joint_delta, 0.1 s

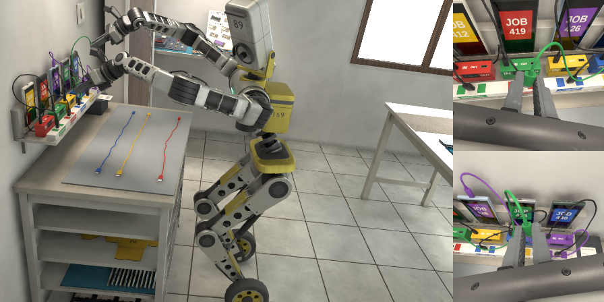R joints 119 26 -98 68 -105 67 36, 671 -158 381, 79 -1 -61, 11 -98 17, 11. L joints 110 24 -103 75 -110 51 40, 680 84 275, 79 -16 -60, -31 -93 -17, 15. Torso joints 292. Base. Camera 355 1512 792, -15 -88 -45, -99 10 13

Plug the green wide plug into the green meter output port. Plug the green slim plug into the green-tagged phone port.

R462442496392444430555489 L469459501435419462603485 B500500500
